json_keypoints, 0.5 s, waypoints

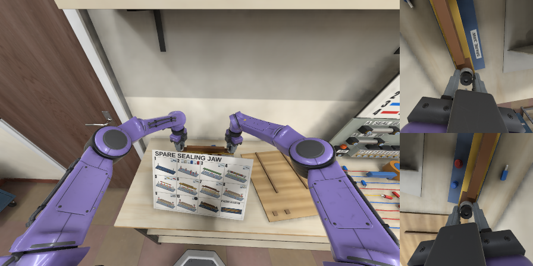R 649 -155 97, 0 0 -100, 91 42 0, 33. L 647 146 97, 0 1 -100, -90 44 1, 33. Base. Camera 133 4 707, 72 3 -69, 5 -100 0
{"right": {"points": [649.1, -154.8, 216.8, 625.0, -166.0, 96.9, 672.5, -143.7, 96.8]}, "left": {"points": [647.5, 144.8, 217.2, 623.6, 157.2, 97.3, 670.8, 134.2, 97.0]}, "base": [0.0, 0.0, 0.000]}

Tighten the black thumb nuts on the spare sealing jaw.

{"right": {"points": [648.8, -155.1, 219.4, 649.7, -181.6, 99.4, 647.2, -128.5, 99.4]}, "left": {"points": [648.5, 144.6, 219.3, 627.7, 127.6, 99.4, 667.6, 162.8, 99.3]}, "base": [0.0, 0.0, -0.001]}
